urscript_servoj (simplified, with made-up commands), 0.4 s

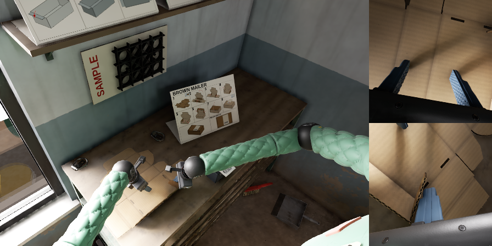R joints 46 35 -82 105 29 -69 9, 688 -52 38, 40 11 -91, 85 -41 32, 0. L joints 47 35 -74 86 70 -57 -36, 770 78 18, 7 -42 -90, -99 -15 0, 72. Torso joints 916. Base. Camera 199 342 1026, 55 -46 -69, -59 -81 7
right: servoj([0.8002, 0.6185, -1.4359, 1.8361, 0.5072, -1.1969, 0.1522])
right: rq_move(255)
left: servoj([0.8195, 0.6026, -1.2929, 1.5083, 1.2283, -0.9887, -0.6356])
left: rq_move(89)
set_torso([0.916])
set_base([0.000, 0.000, 0.0000])

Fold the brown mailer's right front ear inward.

right: servoj([0.7646, 0.5853, -1.3777, 1.8138, 0.5892, -1.2096, 0.2932])
left: servoj([0.8111, 0.5941, -1.3001, 1.4927, 1.2216, -0.9797, -0.6439])
left: rq_move(88)
set_base([0.000, 0.000, 0.0001])
